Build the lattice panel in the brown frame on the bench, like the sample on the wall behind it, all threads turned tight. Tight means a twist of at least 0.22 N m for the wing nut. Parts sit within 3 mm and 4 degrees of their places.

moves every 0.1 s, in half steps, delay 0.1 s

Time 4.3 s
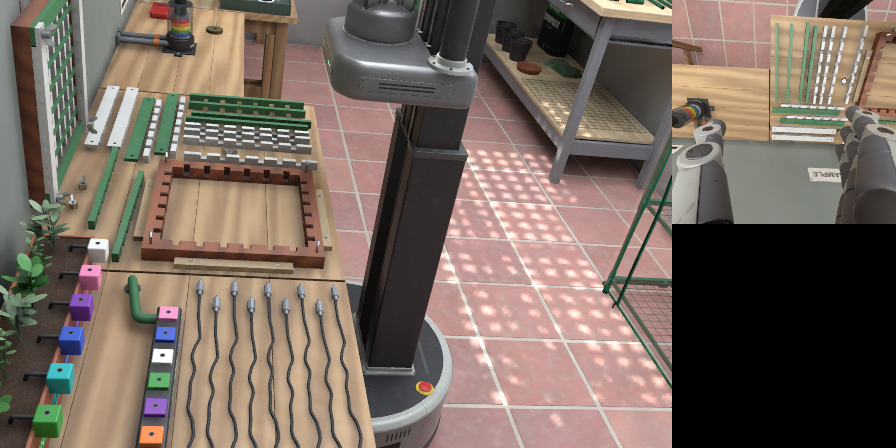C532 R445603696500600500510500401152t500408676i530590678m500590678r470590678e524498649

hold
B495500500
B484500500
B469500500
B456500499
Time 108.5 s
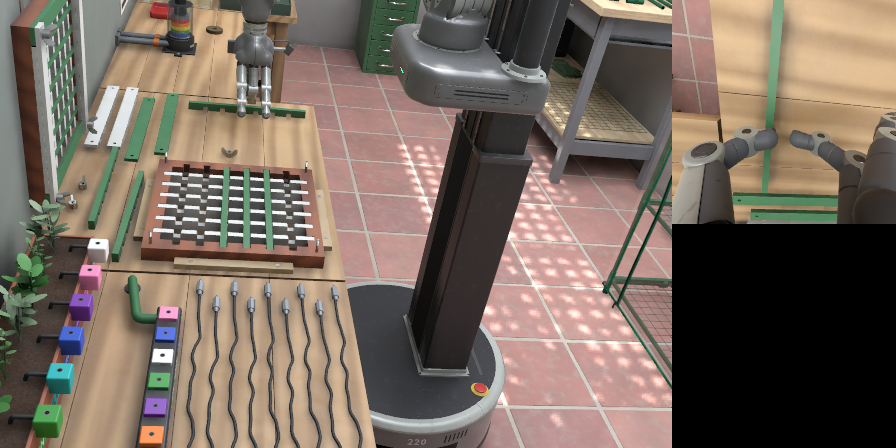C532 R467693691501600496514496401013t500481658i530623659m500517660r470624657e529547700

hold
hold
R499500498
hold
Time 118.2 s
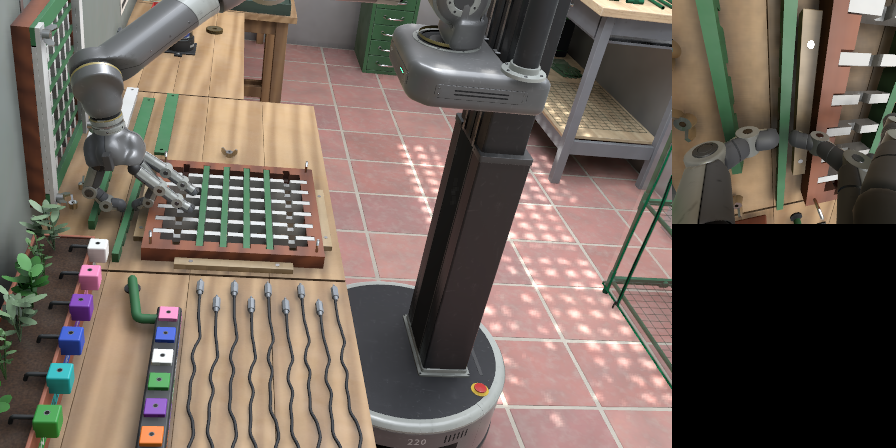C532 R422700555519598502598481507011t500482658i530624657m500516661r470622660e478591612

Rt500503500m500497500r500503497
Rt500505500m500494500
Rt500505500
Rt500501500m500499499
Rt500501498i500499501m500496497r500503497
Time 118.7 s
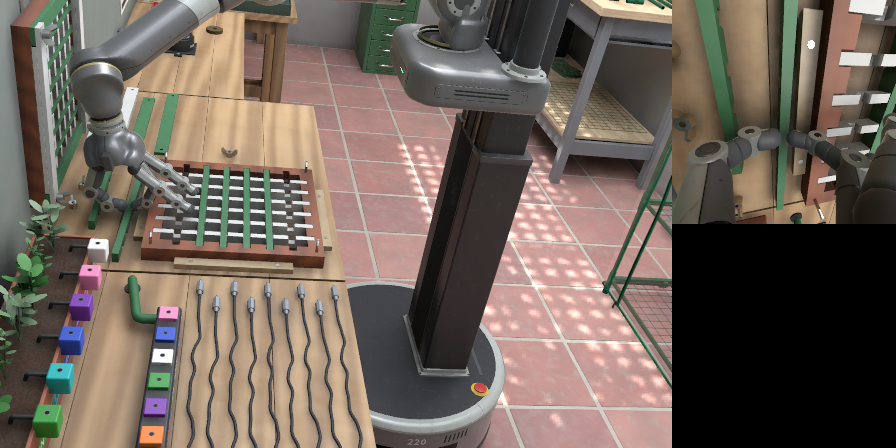C532 R422700555519598502598481507006t500484659i530624657m500513662r470621661e478591612

Ri500493506m500495497r500499500
Rt500502498r500497502
R500494500i500492506r500497502
R500488500i500492506r500499501
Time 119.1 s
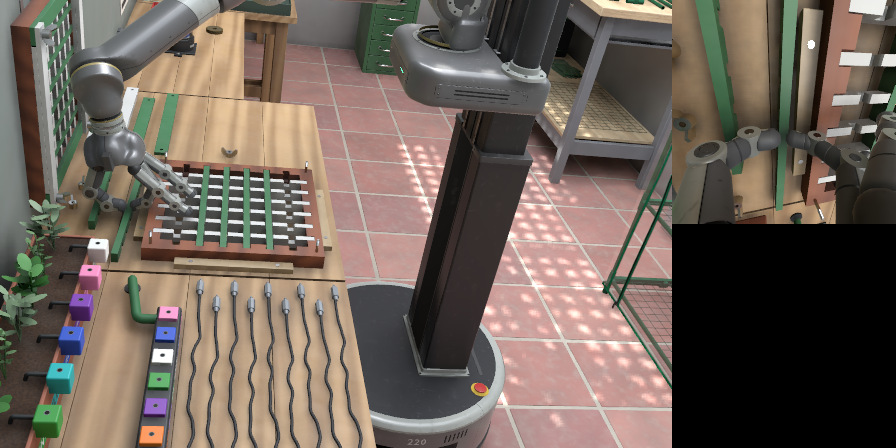C532 R422700555519598502598481507005t500484658i530619662m500512660r470614666e478591612

R500488500i500492506
Ri500492505r500502498
hold
hold
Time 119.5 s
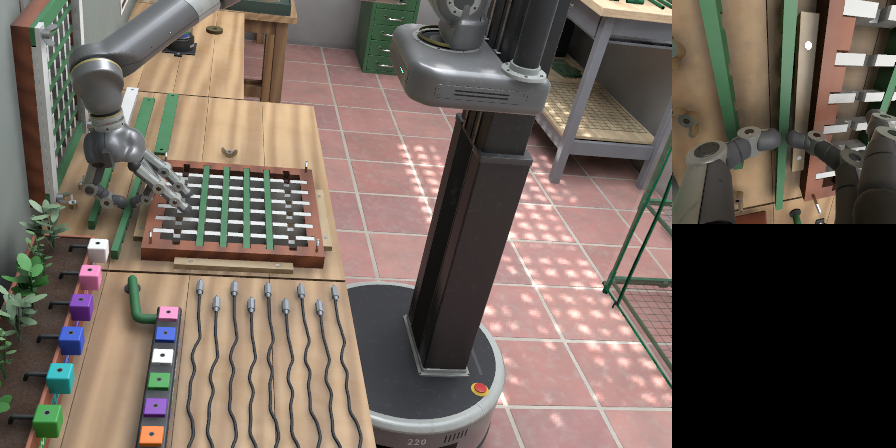C532 R422698555519598502598481507005t500484658i530609669m500512660r470613667e478590612

R505480502i500498501r500496502
R515458505i500498501r500494504
R535440514501498502500r500494504
R557434521501496502500r500495503e506418564
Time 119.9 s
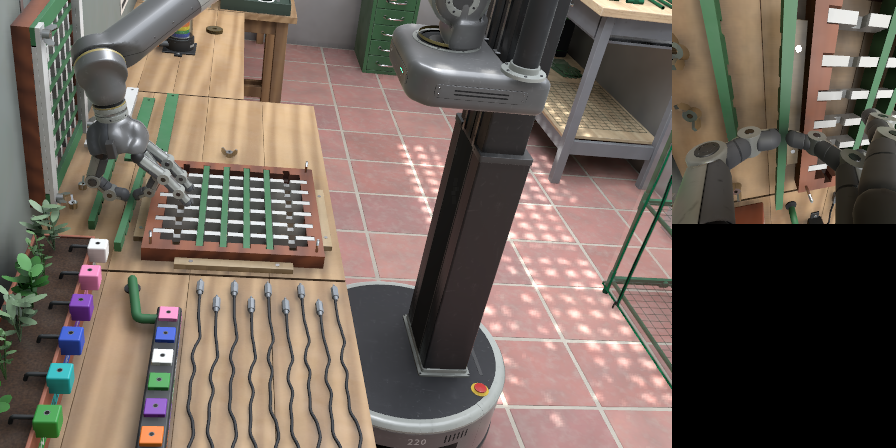C532 R425692556519598502598481507005t500484658i530606670m500512660r470609669e477585615

R573442528e510424571
R588466533500496500500e513434568
R577498528e511460550
R550528517e501500525
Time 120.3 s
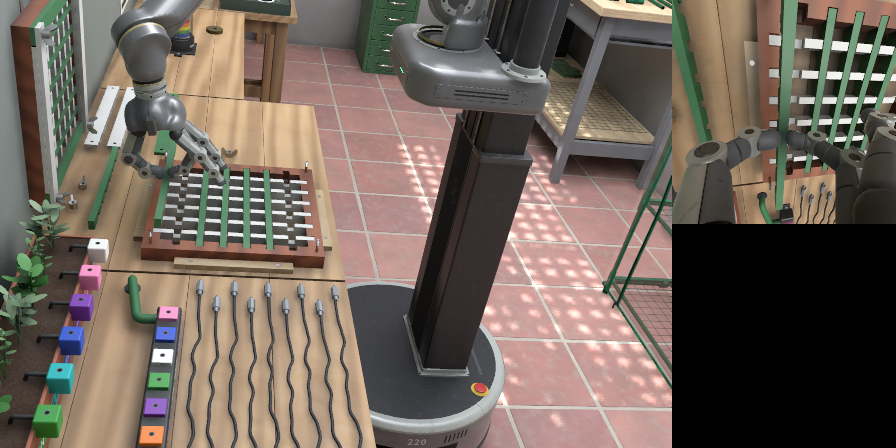C532 R442683562516599502598483510005t500484658i530605670m500512660r470605671e480568630

R523544508
R508540503
R503524501
R500510500500498500500
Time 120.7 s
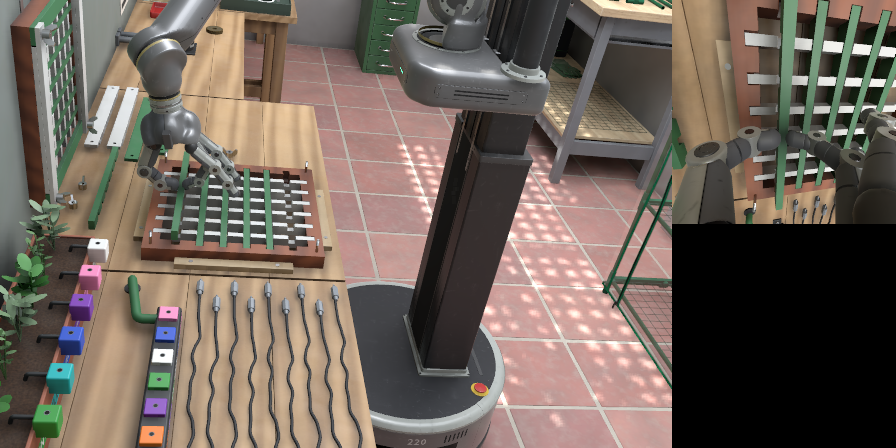C532 R446691564517598502598483510005t500484658i530605670m500512660r470605671e479569633

hold
R500500500
hold
R502502499
R501508497
R501512497
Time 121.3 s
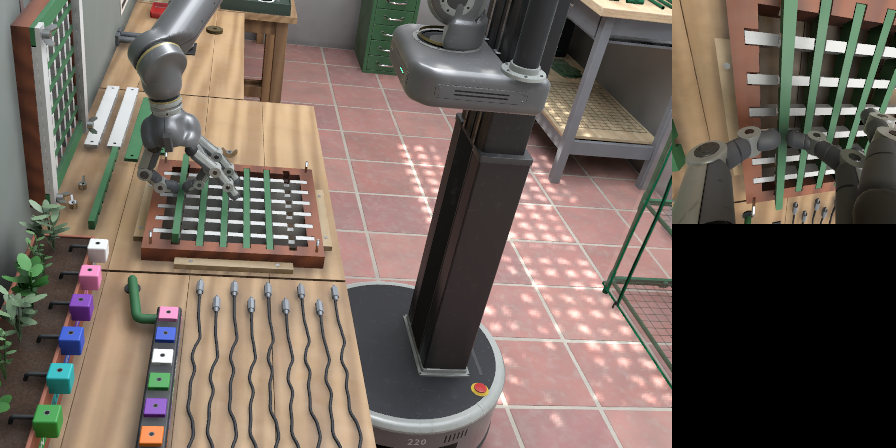C532 R446691564517598503598483511005t500484658i530605670m500512660r470605671e479570632

R500510500
R501506502
R500502504
R500504504
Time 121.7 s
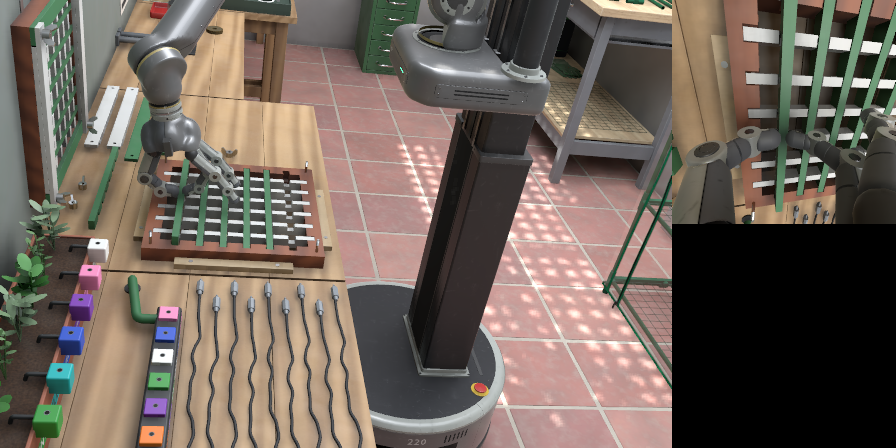C532 R446694564517598503598483511005t500484658i530605670m500512660r470605671e479572632

R501508502500500504500
R502512499499500509500
R502512499498500516500
R502512499498500516500
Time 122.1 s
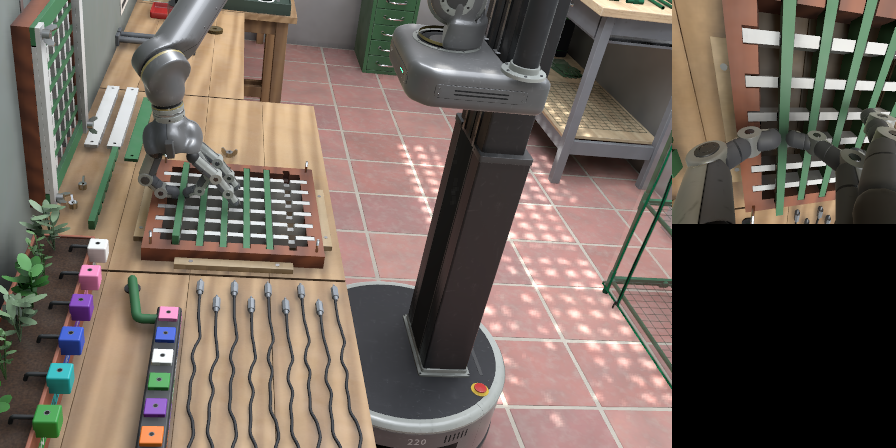C532 R446695564514599502598486511005t500484658i530605670m500512660r470605671e479571633

R502508499498500511500
hold
R500506500
hold
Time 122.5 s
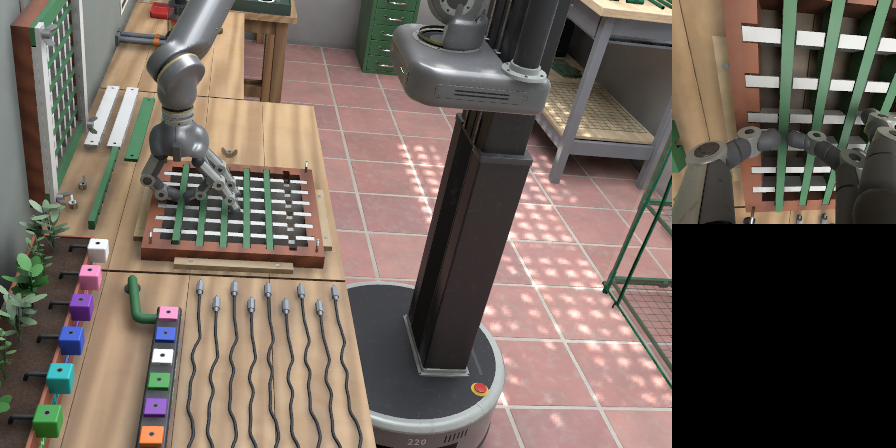C532 R446697564506600501599494511005t500484658i530606670m500512660r470606670e479569634

hold
Rm500498499
R500500500t500501500m500499500r500499500
R500492500t500499500i500500501m500501500r500500501
R500484500i500501500r500501500
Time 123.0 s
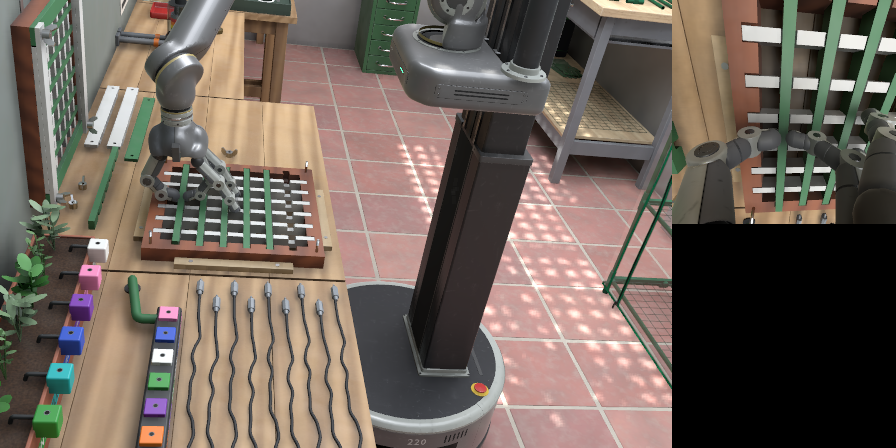C532 R446697564507600501599493511005t500484658i530606670m500512660r470606670e479569634

R498470501501502502500t500497500i500500499m500502500r500501500
R494464502t500491500i500508495m500510500r500507495e505480509
R487466505500504500500t500483502i500513491m500518500r500512491e504488511
R481476507499508498500t500479505i500514490m500524507r500513490
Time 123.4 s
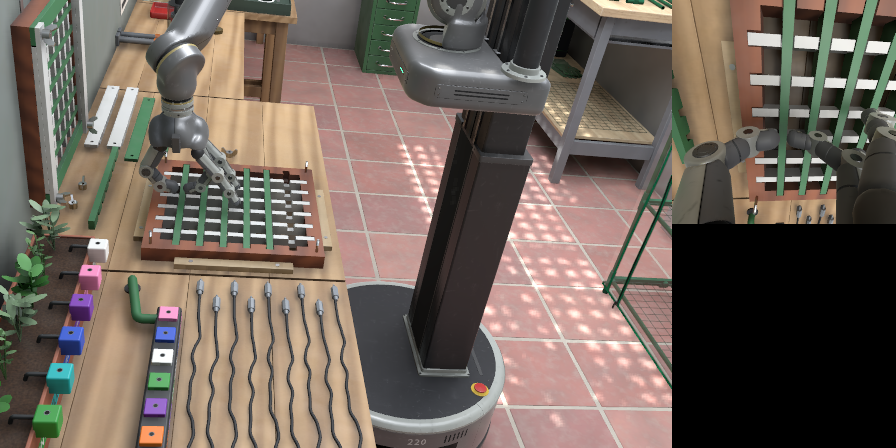C532 R446691564506600501599494510011t500481658i530607669m500515660r470608669e480565635

R479488506500508496500t500478514i500510492m500523516r500510492
R477496507500508496500t500471516m500527516r500507494
R477500507501508497500t500469512i500504497m500528510
R478500509501508497500t500468506i500502498m500528503
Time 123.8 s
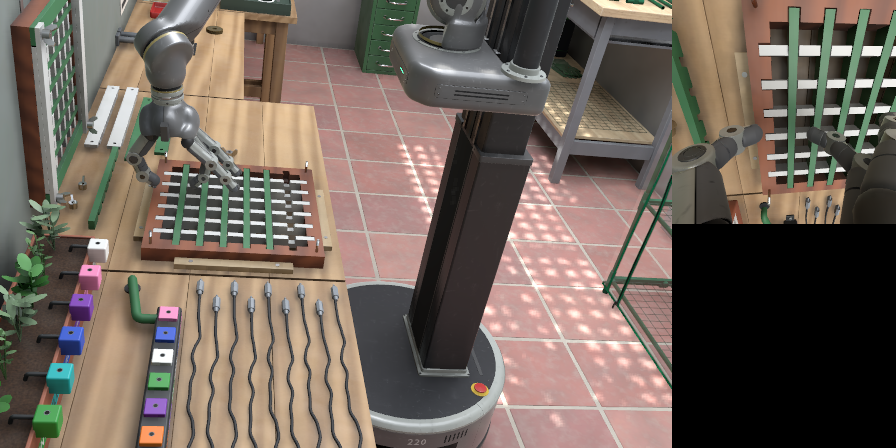C532 R441688566508600501600492504066t500456670i530622659m500545675r470622659e481566636

R479500508499508498500t500471502i500501499m500527501
R479500506499508498500r500501499
R477500507499508498500
R477500507500506496500i500505496
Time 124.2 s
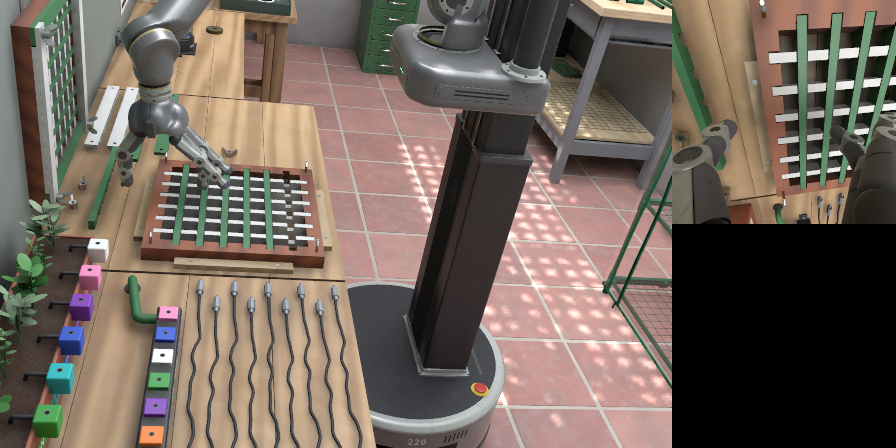C532 R436688567510600500599490498134t500420677i530621660m500578679r470624657e480568635

R479500508500506496500
R479500506499508498500i500503497
R477500507499508498500
R478500509499508498500
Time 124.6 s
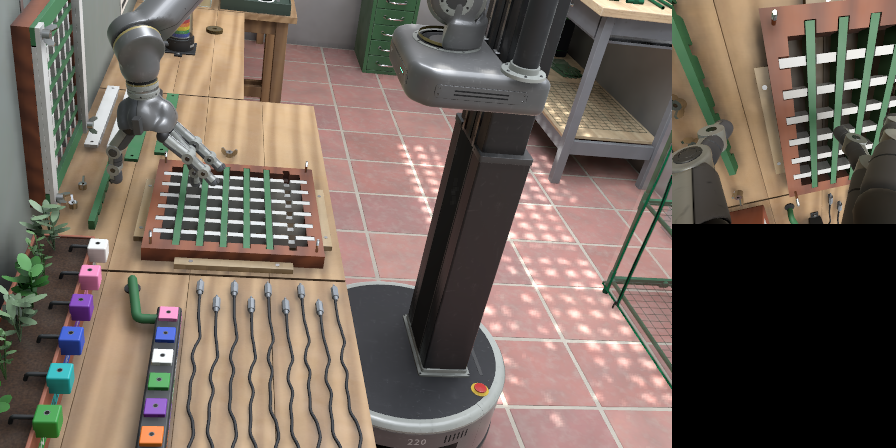C532 R431688569513599499599487492139t500418676i530625657m500580678r470625657e479571634

R478500509499508498500
R478500509499508498500
R479500506499508496500
R479500506500508496500
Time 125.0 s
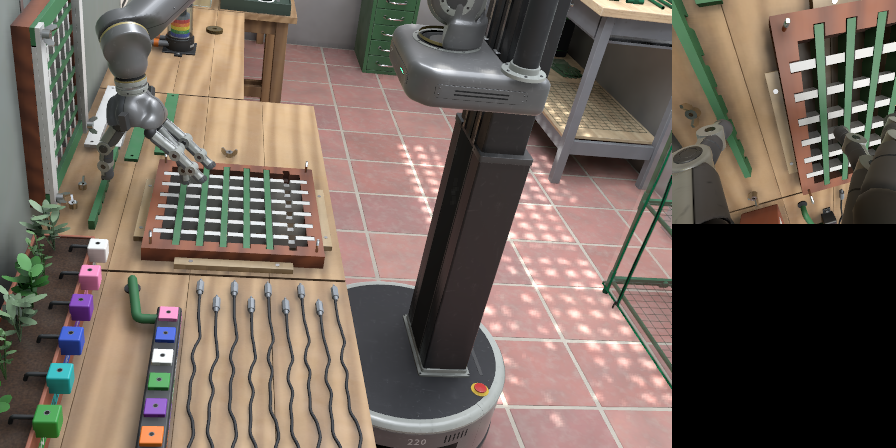C532 R426688570515599498598485486140t500417676i530625657m500580678r470625657e479573633

R477500507501508497500
R477500507499508498500
R479500508499508498500
R481500507499506498500
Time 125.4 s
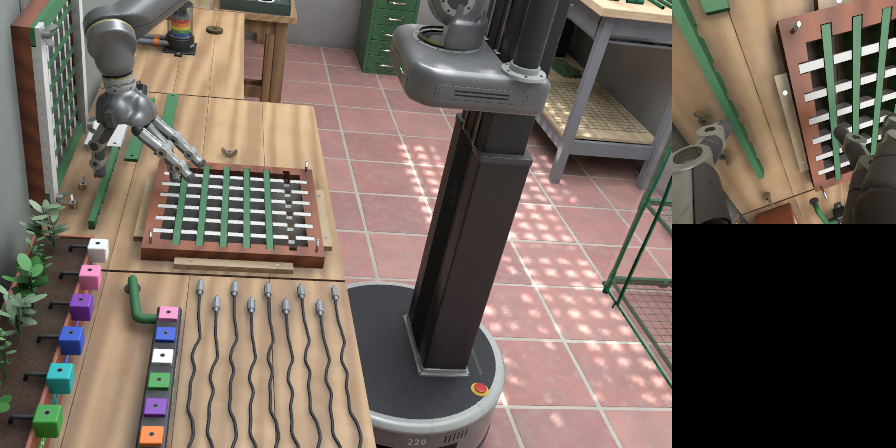C532 R421688572517598497596482480140t500417676i530625657m500580678r470625657e478577631

R484500504499504498500
R491500504500504500500
R496500501
hold
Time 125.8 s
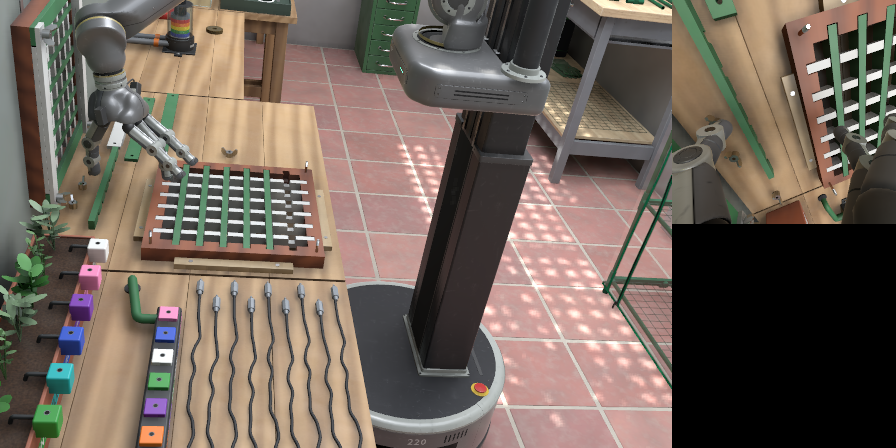C532 R418688573518598496595481476140t500417676i530625657m500580678r470625657e478579630

hold
R500508500
R500518500
R500528500e495526498
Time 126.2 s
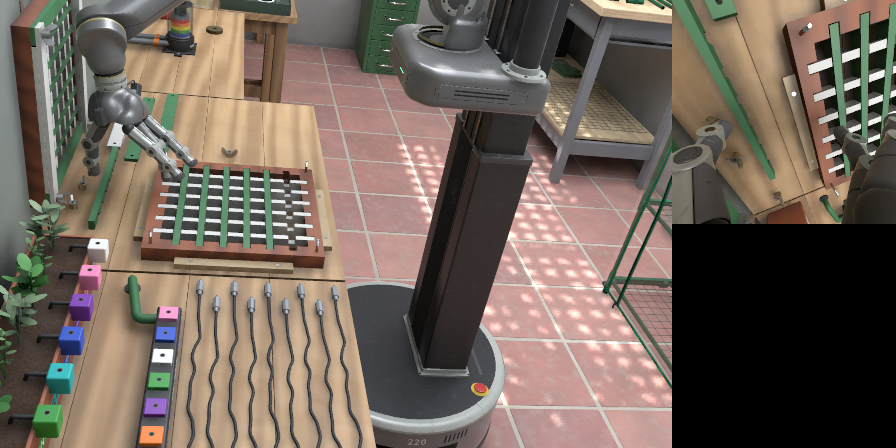C532 R418689573518598496595481476140t500417676i530625657m500580678r470625657e477579630

R500532500
R501526502
R502514499
R511506500
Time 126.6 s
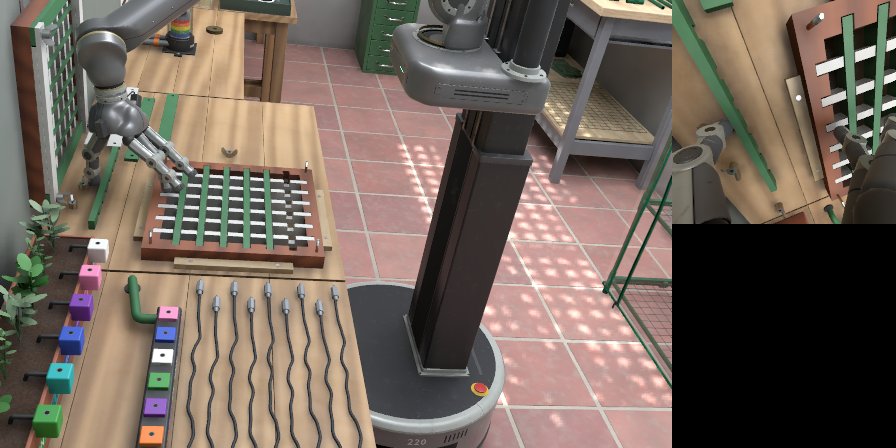C532 R418695573518598496595481476140t500417676i530625657m500580678r470625657e477584629

R519502504
R526500505
R529500504
R529498502
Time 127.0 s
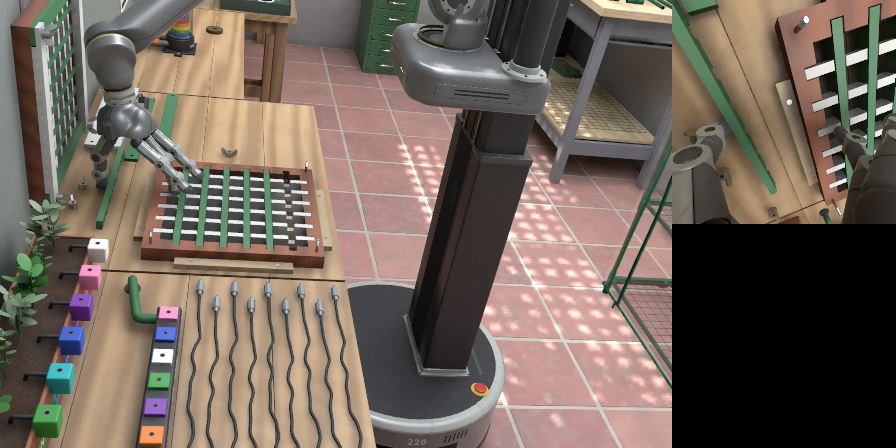C532 R423696574518598496595482476140t500417676i530625657m500580678r470625657e477582632

R527498503499500498500
R519500504
R509498501
R504484499
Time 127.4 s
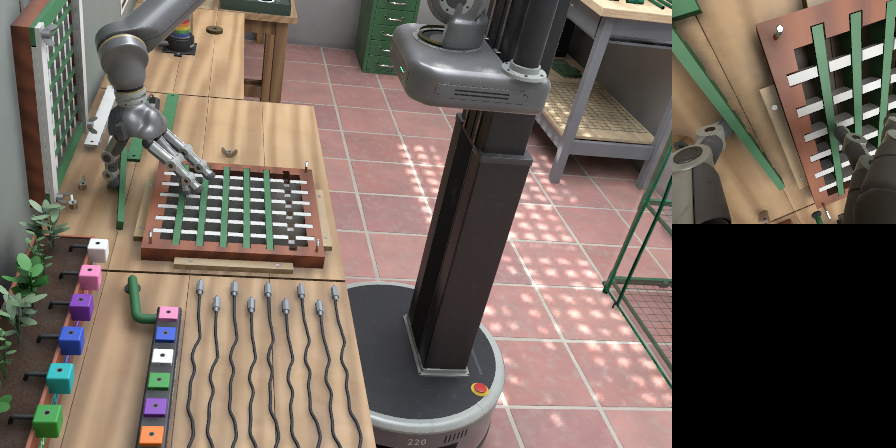C532 R427695574518598495595481476140t500417676i530625657m500580678r470625657e478579636

R500470500
R501464502
R503468501
R502482499
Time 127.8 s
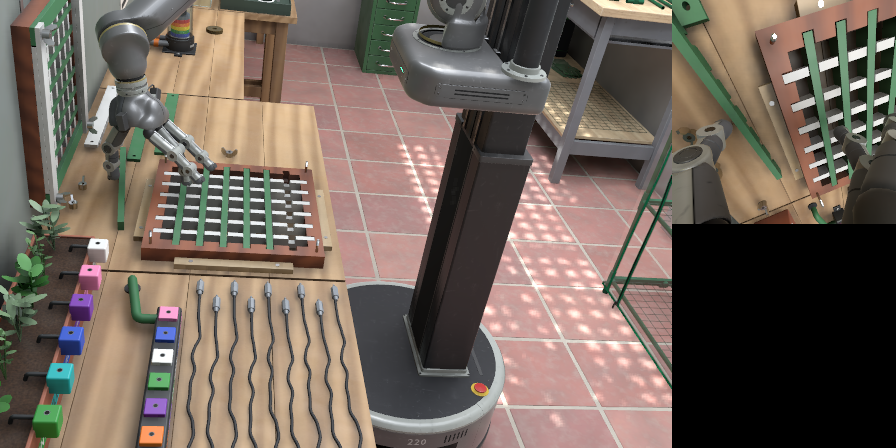C532 R428689574518598495595481476140t500417676i530625657m500580678r470625657e479575636

hold
hold
R496500501500498500500t500505500m500497500
R494498502t500513500m500489500
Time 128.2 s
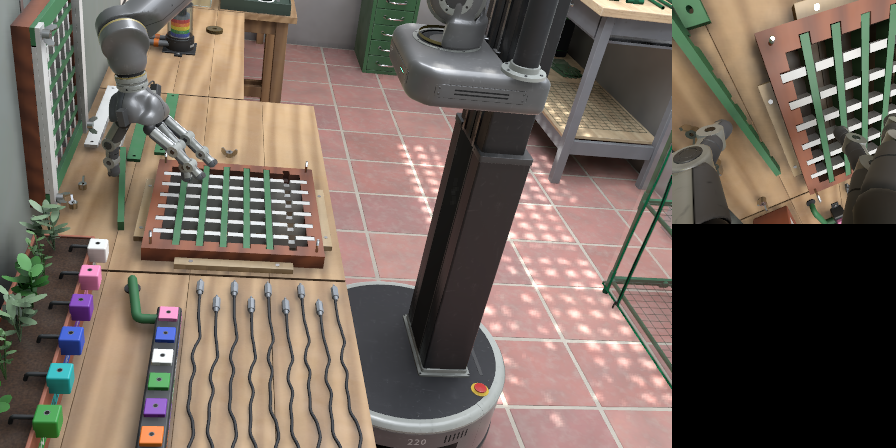C532 R428688574519598496595481476140t500417676i530625657m500580678r470625657e479573637

R489498504500498500500e498510501
R485500506501496502500t500509500m500489500
R481502507501494502500t500505500m500489500
R481500507501494502500t500504500m500489500
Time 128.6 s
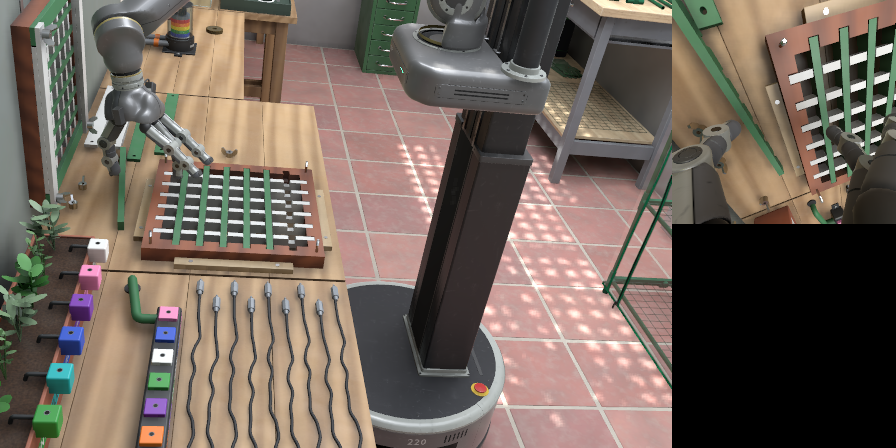C532 R425687575518598496596482479115t500429676i530625657m500568678r470625657e479575636

R481500505t500505500m500489500
R481500505501494502500t500507500m500489500
R485500506501492502500t500508500m500489500
R489500504501492502500t500509500m500489497
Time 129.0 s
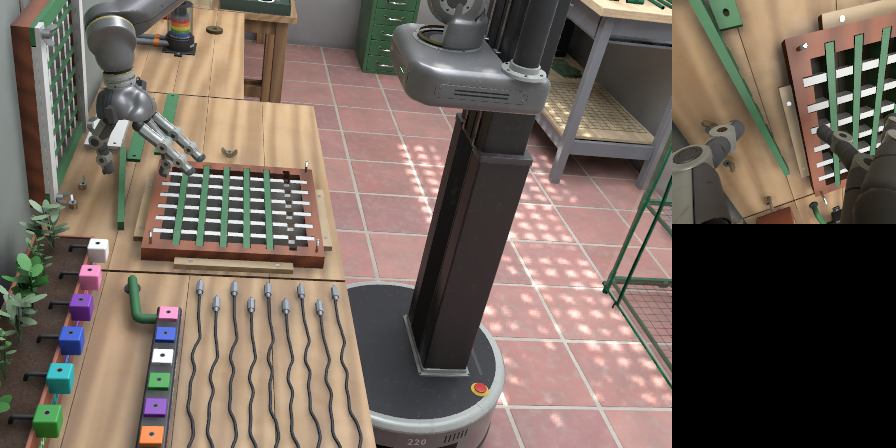C532 R421688576517598497597483483097t500435676i530625657m500554678r470625657e478576634

R491500504499490503500t500509500m500488492
R491500504499488503500t500509499m500488486
R493500503501488502500t500509500m500488485
R494500502501490504500t500509499m500489490
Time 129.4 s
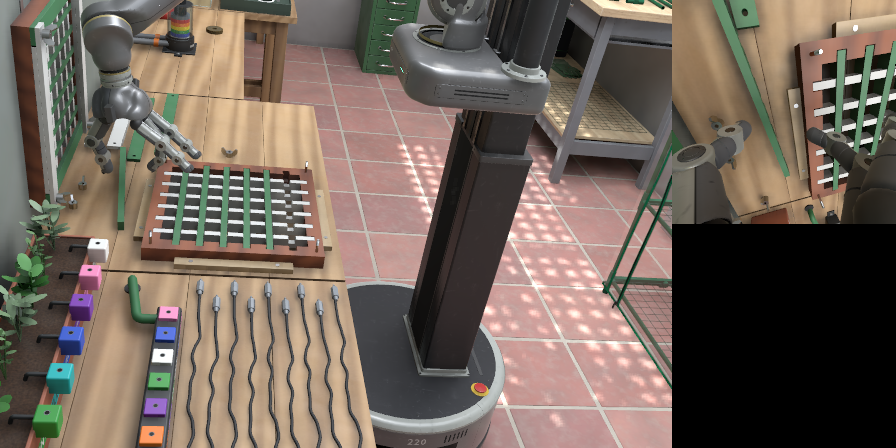C532 R418688577516599498598484491071t500444676i530625657m500538668r470625657e478577634

R493500503501490504500t500511492m500490495
R493498503501488502500t500512487m500491498
R493500503499488503500t500512483m500487499
R493500503499488503500t500512488m500493500
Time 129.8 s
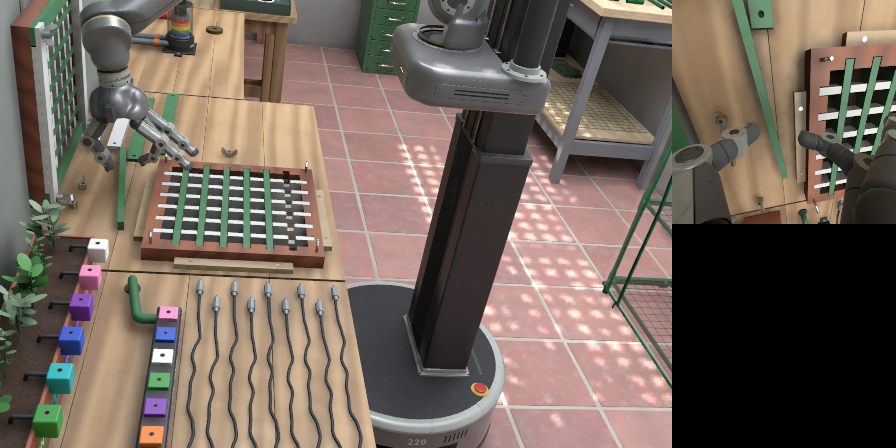C532 R417688578514599500599486500045t500458667i530625657m500526660r470625657e478577632

R493498503501488502500t500509493m500495500
R493500503501490504500t500507498m500496500
R493500503500490504500t500505500m500497500
R493500503499488503500t500504501
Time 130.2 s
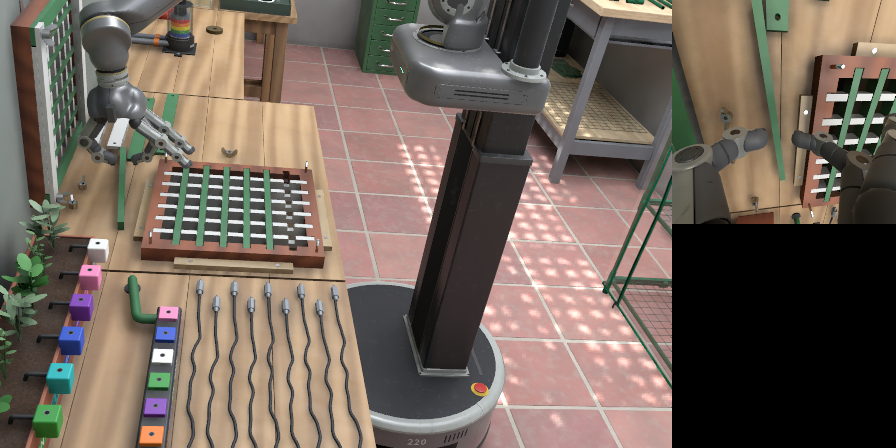C532 R415688578512599501599488509026t500469657i530625657m500519660r470625657e478577632

R493500503499488503500t500507501
R493502503501488502500
R493512503501490502500t500506500e499516503
R494526502499490503500t500505500e495534510
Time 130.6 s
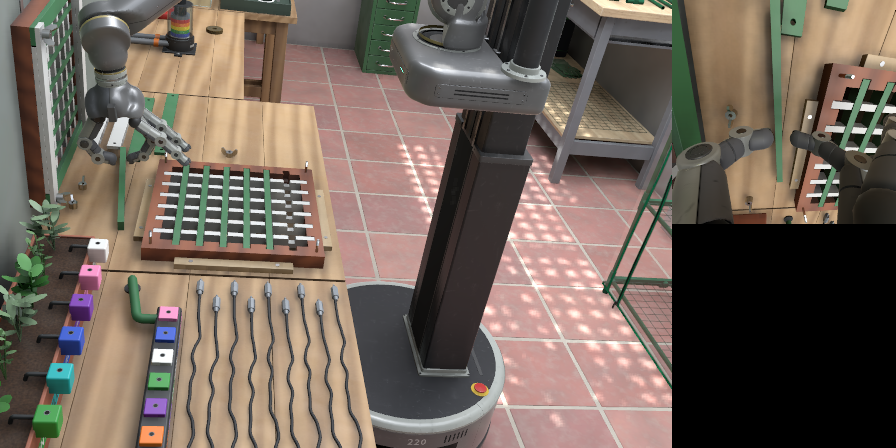C532 R413688579510600502598490518019t500476658i530625657m500518660r470625657e478577632

R497532503t500500499m500499500e496544517
R496524501501496502500t500501498i500496503m500496498r500497503e500538517
R498514501t500502500i500500501m500499500r500500501e500526511
Rt500502500i500499501m500498499r500499501e500510504
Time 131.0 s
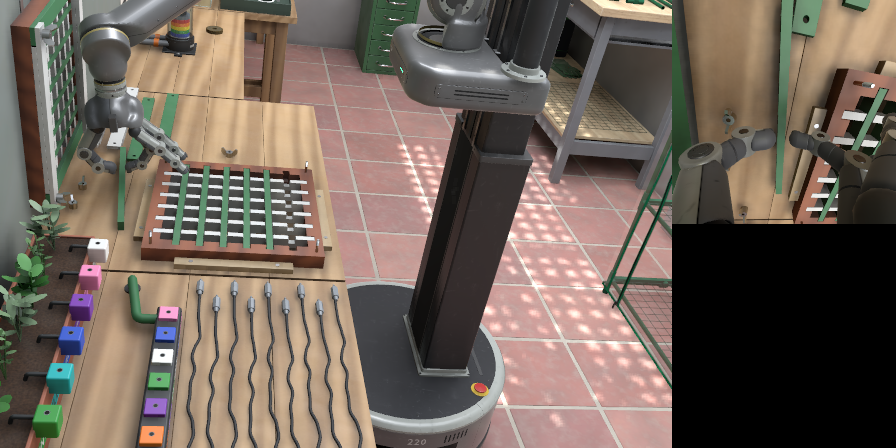C532 R413694580509600502597491522015t500478657i530623658m500516659r470624658e477585635

Rt500503500i500495504m500498499r500493505
Rt500501500i500502499m500502500r500501499
Rt500501500m500502501
R500504500
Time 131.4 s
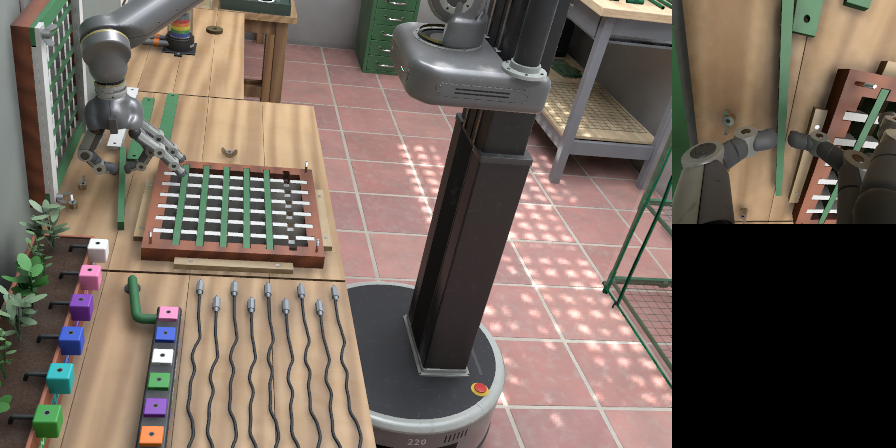C532 R413694580508600502597491522012t500480658i530622659m500515659r470621659e477586635

R500512500e502516506
R500520500e497518503
R502524499e500520500
R499520498498500501500e497514497
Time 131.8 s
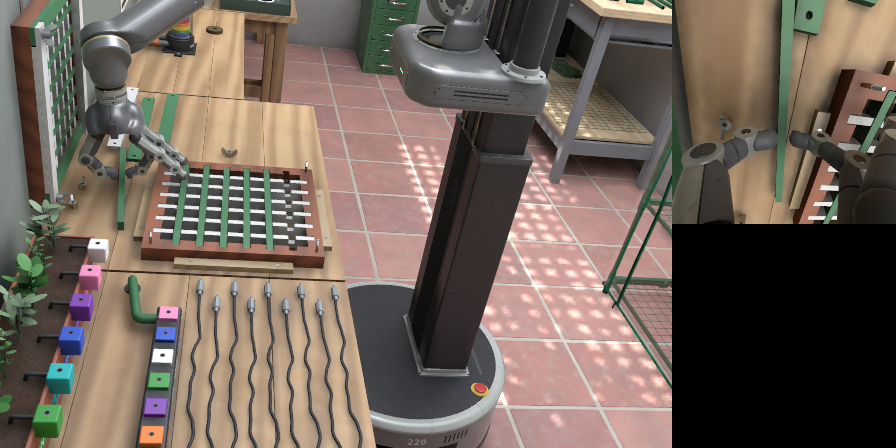C532 R412697580508600503597491522013t500480658i530625657m500517660r470625657e477589635

R502518499e497510497
Re497502499
hold
hold
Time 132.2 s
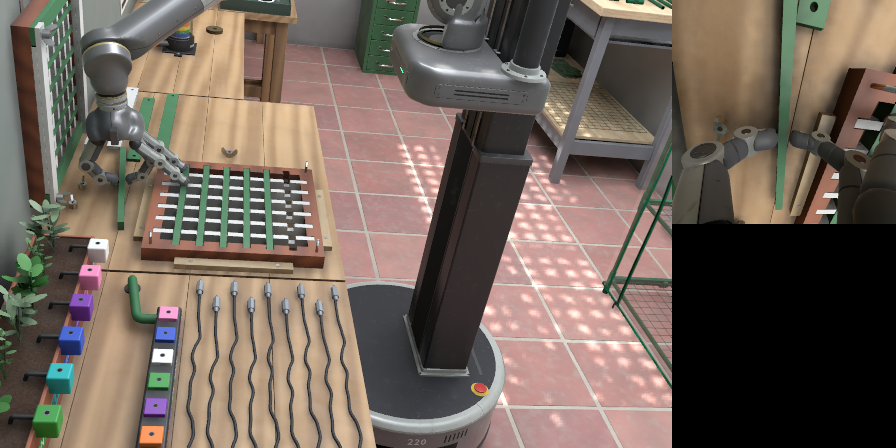C532 R413700580508600502597492522013t500480658i530625657m500517660r470625657e477591635

R500500500t500504500m500496500
Rt500505500m500495500
Rt500505500m500495500
Rt500504500m500495500
Rt500500499m500499499
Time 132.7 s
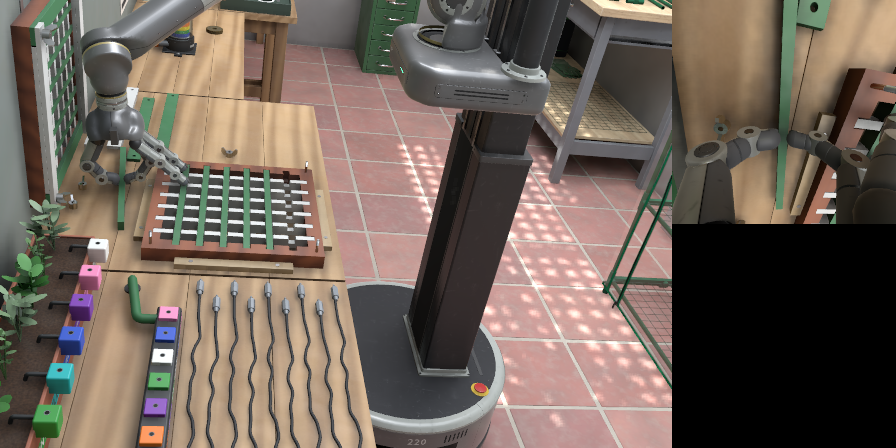C532 R413700580508600502597492522006t500484658i530625657m500513660r470625657e477591635

Rt500501498i500496503m500496497r500495504
R500500500i500493506r500493506
R500494500t500502499i500493506m500496498r500493506
R500486500i500492506m500496499r500492506
Ri500492506r500492506
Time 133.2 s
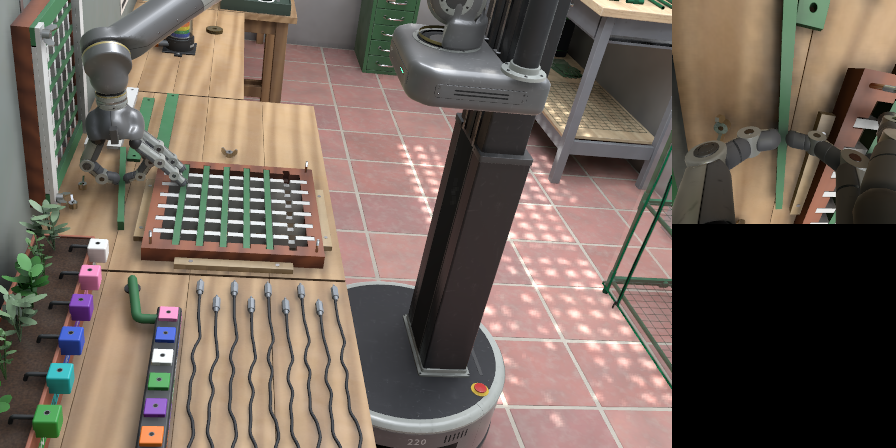C532 R413700580508600502597491522005t500484657i530620661m500512659r470620661e477591635

R500496500i500492505r500492506
Rt500503499i500492505r500492505
hold
R502496499i500495503r500494504
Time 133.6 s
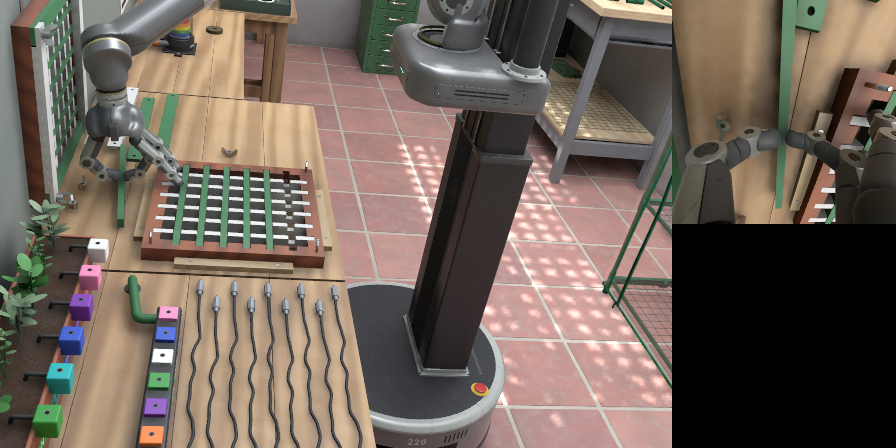C532 R413698580508600502597491522005t500484658i530611667m500512660r470612667e477590635

R516482498
R537462496
R564440494501502502500
R588428490500504500500e520426557
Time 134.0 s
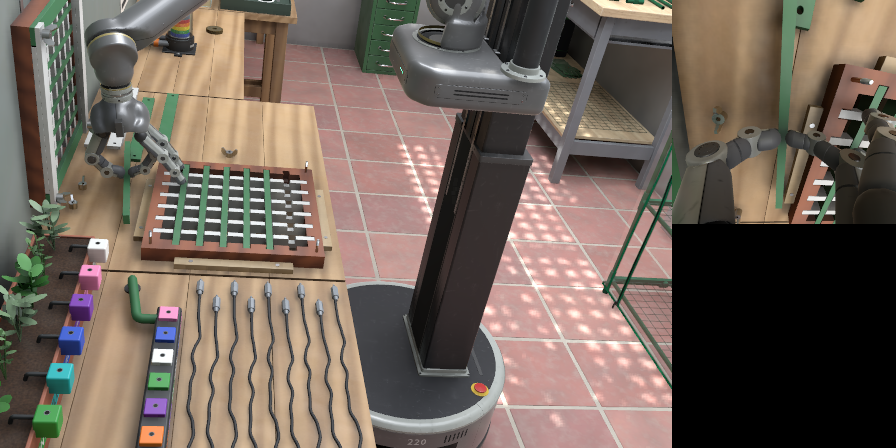C532 R417694579508600502597492522005t500484658i530606670m500512660r470607670e478585639

R605442488500506500500e522438558
R615466488500506500500e521452550
R622484487500504500500e520462540
R623494487500504500500e517472534
